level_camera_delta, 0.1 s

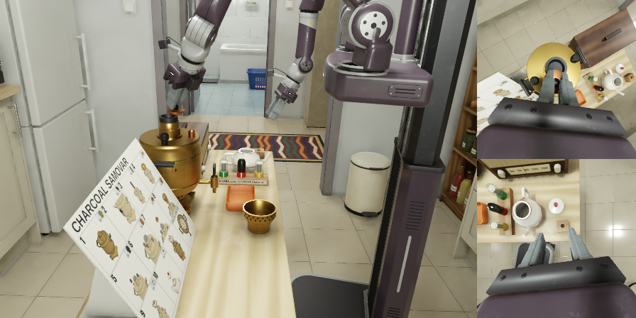R 137 423 1476, -49 87 -5, -11 0 99, 46. L -170 275 1057, -37 86 34, 66 -1 75, 14. Base. Camera 608, 1 38 92, 100 -2 0

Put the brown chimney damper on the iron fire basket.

R500500500 L490502509500500500486 B500500500
